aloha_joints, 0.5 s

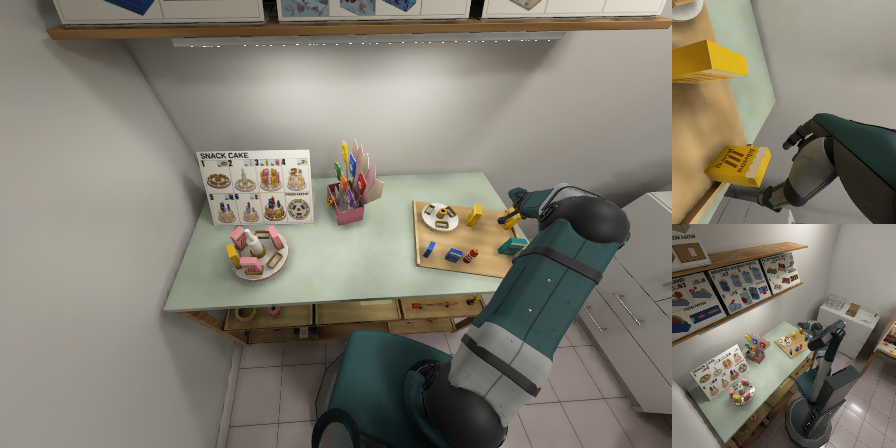R joints 21 54 77 -8 -49, 770 -287 121, 26 -59 -77, 95 28 11, 45, tips 15 6 125, 15 88 126, 7 44 74. Torso joints 671. Base. Head 19 54. Camera 10 197 774, 56 19 -80, 33 -95 0
[0.364, 0.946, 1.343, -0.139, -0.855, 0.47, 0.015, 0.006, 0.125, 0.015, 0.088, 0.126, 0.007, 0.044, 0.074, 0.671, 0.000, 0.000, 0.000, 0.331, 0.934]

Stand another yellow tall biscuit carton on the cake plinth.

[0.386, 0.942, 1.326, -0.121, -0.507, 0.47, 0.014, 0.006, 0.124, 0.015, 0.088, 0.126, 0.007, 0.044, 0.074, 0.671, 0.000, 0.000, 0.000, 0.330, 0.934]
